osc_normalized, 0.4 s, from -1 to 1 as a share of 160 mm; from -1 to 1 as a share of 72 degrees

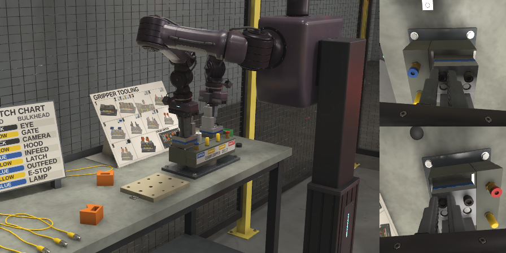R 466 -124 139, 0 9 -100, -100 5 1, 12. L 431 91 139, -1 -9 -100, 99 -11 0, 12. Base. Camera -726 1569 657, 59 -77 -25, -79 -61 1

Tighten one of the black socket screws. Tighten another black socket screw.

[-0.003, 0.002, 0.000, -0.001, -0.001, -0.306, 0.52, -0.002, -0.005, 0.000, -0.004, 0.000, -0.301, 0.51, 0.000, 0.000, 0.000]
